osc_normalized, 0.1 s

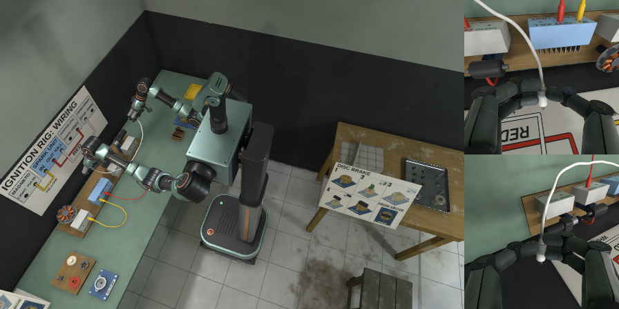R 651 -162 185, 34 39 -86, 4 90 43, 5, tips 0 -12 129, 12 9 130, -12 10 130. L 700 195 186, 40 13 -91, 7 98 18, 5, tips 0 13 129, 12 -9 130, -12 -10 130. Base. Camera -215 600 1433, 18 -49 -85, -95 -32 -1

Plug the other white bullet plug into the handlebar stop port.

[-0.025, 0.050, -0.041, 0.009, 0.024, 0.031, 1.00, 0.000, 0.000, 0.000, 0.000, 0.000, 0.000, 0.000, 0.000, 0.000, -0.045, 0.003, -0.046, 0.020, 0.052, 0.007, 1.00, 0.000, 0.000, 0.000, 0.000, 0.000, 0.000, 0.000, 0.000, 0.000, 0.000, 0.000, 0.000]
